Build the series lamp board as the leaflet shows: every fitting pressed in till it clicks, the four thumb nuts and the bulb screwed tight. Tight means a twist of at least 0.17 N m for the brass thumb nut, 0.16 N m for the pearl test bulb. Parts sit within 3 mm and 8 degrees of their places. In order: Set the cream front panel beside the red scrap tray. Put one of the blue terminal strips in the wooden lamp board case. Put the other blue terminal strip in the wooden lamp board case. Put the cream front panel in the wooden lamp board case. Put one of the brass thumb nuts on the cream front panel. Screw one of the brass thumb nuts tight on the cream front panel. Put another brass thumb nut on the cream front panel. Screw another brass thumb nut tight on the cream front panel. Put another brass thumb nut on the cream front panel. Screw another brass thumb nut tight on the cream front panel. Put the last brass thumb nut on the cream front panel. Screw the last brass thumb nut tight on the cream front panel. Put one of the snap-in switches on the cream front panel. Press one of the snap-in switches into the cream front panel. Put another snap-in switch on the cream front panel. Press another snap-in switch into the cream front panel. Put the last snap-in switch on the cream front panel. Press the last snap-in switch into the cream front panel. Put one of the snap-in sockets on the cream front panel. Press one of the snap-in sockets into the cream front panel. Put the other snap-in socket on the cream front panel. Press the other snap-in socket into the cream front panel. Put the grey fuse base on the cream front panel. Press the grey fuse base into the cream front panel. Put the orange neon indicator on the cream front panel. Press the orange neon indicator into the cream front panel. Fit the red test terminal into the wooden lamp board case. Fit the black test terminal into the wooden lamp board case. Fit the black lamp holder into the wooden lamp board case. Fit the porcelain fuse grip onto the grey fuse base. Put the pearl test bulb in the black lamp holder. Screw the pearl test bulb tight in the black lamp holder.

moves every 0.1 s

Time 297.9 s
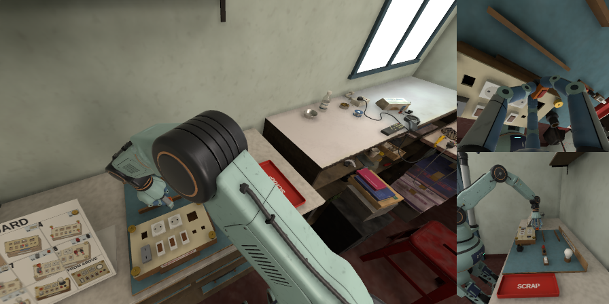C544 R439655342516598513584480550016t500498645i520511645m479511646e490546295

R517506534504498494500
R517507534504498495500
R516507534504498495500t500508496m521493490
R516507535504497494500
R516508534503497494500
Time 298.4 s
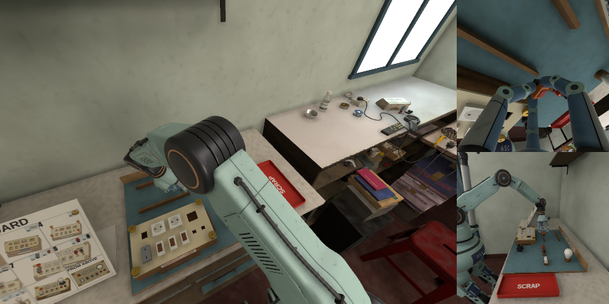C544 R449659361525595519579468552016t500498645i520511645m480512646e490553303

R517509533503498495500
R516510533504498495500
R516512532504498495500
R515514531503498495500
R513516527503498495500
